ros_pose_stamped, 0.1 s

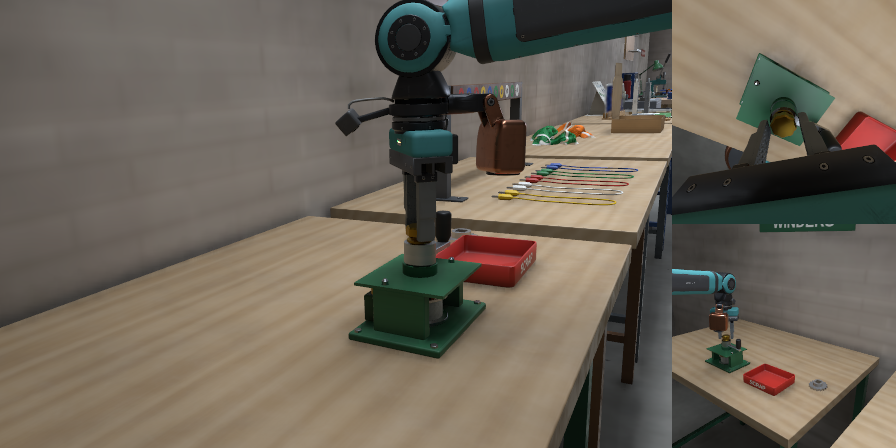R 680 -141 130, 0 0 -100, 29 -96 0, 40. Camera 678 568 302, 15 -96 -23, -99 -14 -5
pose: {position: {x: 0.6799, y: -0.1405, z: 0.1300}, orientation: {x: 0.989, y: 0.148, z: 0.001, w: 0.001}}
gripper: {position: 0.0396}

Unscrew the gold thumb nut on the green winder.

pose: {position: {x: 0.6799, y: -0.1402, z: 0.1299}, orientation: {x: 0.984, y: 0.175, z: 0.001, w: 0.001}}
